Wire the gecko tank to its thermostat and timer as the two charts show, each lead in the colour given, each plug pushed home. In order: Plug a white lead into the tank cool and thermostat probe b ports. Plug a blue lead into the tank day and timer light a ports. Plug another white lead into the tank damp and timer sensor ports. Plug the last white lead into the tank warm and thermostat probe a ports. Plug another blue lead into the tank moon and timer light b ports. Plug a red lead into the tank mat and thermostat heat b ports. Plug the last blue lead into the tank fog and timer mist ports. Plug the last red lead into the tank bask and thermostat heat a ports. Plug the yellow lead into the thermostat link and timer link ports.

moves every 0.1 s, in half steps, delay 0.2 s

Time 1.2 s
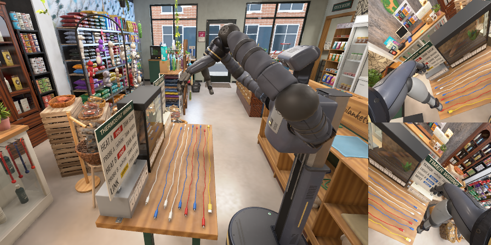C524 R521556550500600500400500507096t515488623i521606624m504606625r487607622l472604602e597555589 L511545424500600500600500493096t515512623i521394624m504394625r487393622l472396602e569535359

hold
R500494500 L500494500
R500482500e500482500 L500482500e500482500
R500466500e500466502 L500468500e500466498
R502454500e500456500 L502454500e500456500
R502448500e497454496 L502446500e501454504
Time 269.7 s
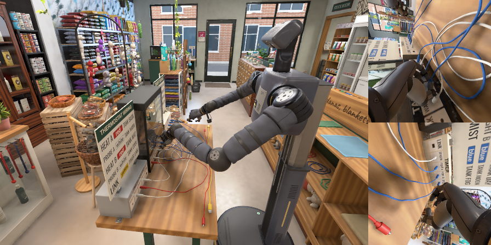C524 R518644575496578562400499494010t517529607i518565607m506543574r490540566l478539560e609592594 L466648491436577504483492402001t520465607i518442607m507455562r490457556l478458550e534607400

Lt500483490i503516490
L496500498t500494497i501506497
L500500500t500501500i500499500
Lt500502500i500498500
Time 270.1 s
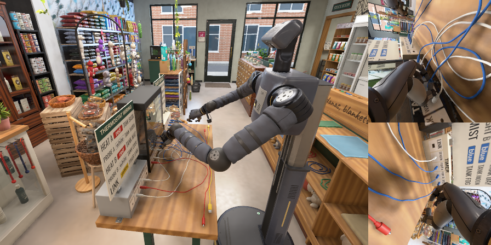C524 R518644575496578562400499494010t517529607i518565607m506543574r490540566l478539560e608592594 L466648490436577504483491402001t520465607i519443607m507455562r490457556l478458550e534607400

L500502500t500504500i500496500
L502502500500496502500
L504504500500492504500t500502500
L504506500500494504500
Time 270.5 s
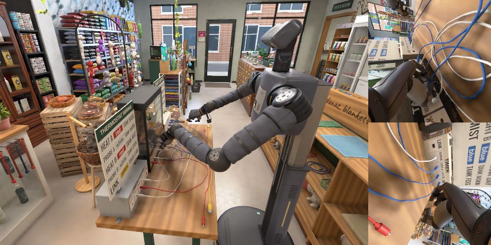C524 R518644575496578562400499494010t517529607i518565607m506543574r490540566l478539560e608592594 L465648491436576504484491402004t520467607i519440607m507455562r490457556l478458550e534607400

L504506500500496504500
hold
hold
Lt501501500
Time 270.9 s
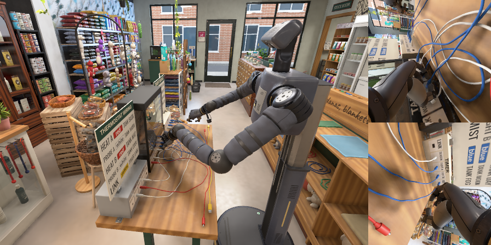C524 R518644575496578562400499494010t517529607i518565607m506543574r490540566l478539560e608592594 L466649490433574502488491401006t519468607i518439607m507455562r490457556l478458550e536609400

hold
Lt498496500i500504501m500501512r500503510l501503509
Lt498495500
Li500505500
Lt500501499i500501499
Lt501494496i502508495m500500499r500500499l500499499
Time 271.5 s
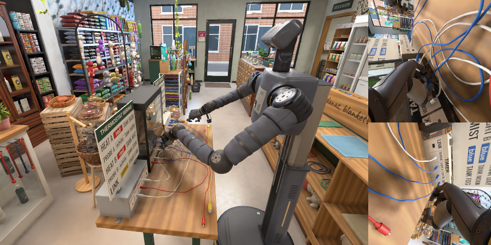C524 R518644575496578562400499494010t517529607i518565607m506543574r490540566l478539560e608592594 L466649490433575501488491401002t518466607i518441608m507457571r490460563l479461557e536610400

Lt502485491i504515490m500500497r500500497l500500498
Lt502479487i504519486l501500497
Lt502482490i504517489m500500497r500500497l501500497
L500498500t501486493i503515492m500500497r500500497
